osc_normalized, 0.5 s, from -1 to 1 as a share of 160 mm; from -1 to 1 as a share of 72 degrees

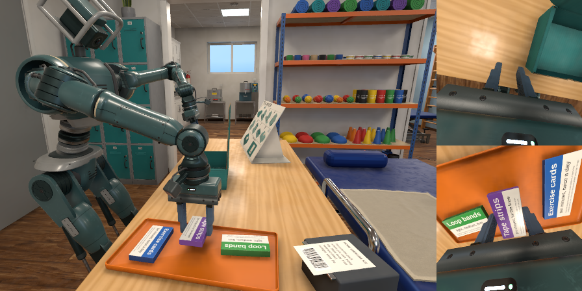R 552 -459 55, 1 0 -100, -99 10 -1, 51. L 444 185 140, 26 0 -97, 1 -100 0, 30. Base. Camera 656 -975 386, -10 96 -25, 100 10 -1

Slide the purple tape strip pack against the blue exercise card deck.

[-0.398, -0.013, 0.017, -0.001, 0.001, -0.005, 0.11, 0.000, 0.000, 0.000, 0.000, 0.000, 0.000, 0.45, 0.000, 0.000, 0.000]
